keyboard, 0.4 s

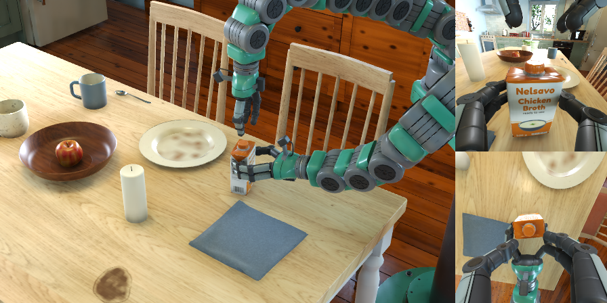R 42 819 1347, 0 100 0, 37 0 93, 39, tips 0 -29 145, 12 27 146, -12 27 146. L 43 920 1339, -88 17 45, 45 0 89, 67, tips 0 45 146, 12 -40 147, -12 -39 147. Camera 1011, 0 56 83, 100 0 0

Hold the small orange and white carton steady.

R> a4 f8 s4 e6 L> d1 f3 x15
